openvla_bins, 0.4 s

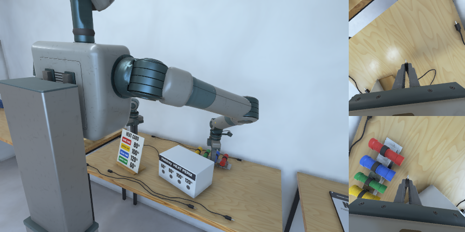R 234 289 1222, -4 94 34, -5 33 -94, 11. L -288 163 1416, -5 94 34, 78 -18 60, 11. Base. Camera 739, 5 -94 -33

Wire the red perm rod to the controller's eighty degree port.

140 120 116 130 86 113 1 183 125 74 126 178 147 0 128 128 128
